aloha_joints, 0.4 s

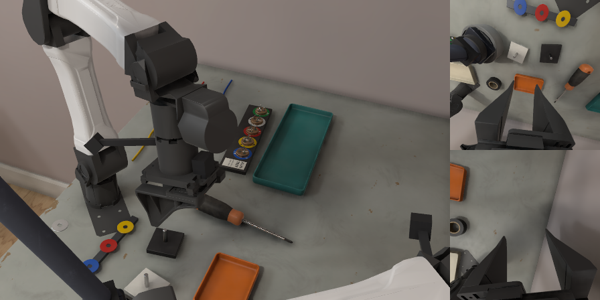R joints -5 -21 117 69 75 106, 312 -237 951, 27 23 -93, 92 -35 18, 75. L joints 68 -14 112 70 86 20, 117 87 920, 1 -22 -98, 75 65 -13, 40. Camera -24 -428 1471, 33 70 -63, 91 -40 3
[1.188, -0.238, 1.952, 1.216, 1.503, 0.346, 0.53, -0.083, -0.369, 2.033, 1.212, 1.314, 1.857, 1.00]

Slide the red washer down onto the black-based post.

[1.405, -0.282, 2.058, 1.195, 1.509, 0.049, 0.53, -0.083, -0.369, 2.033, 1.212, 1.314, 1.857, 1.00]
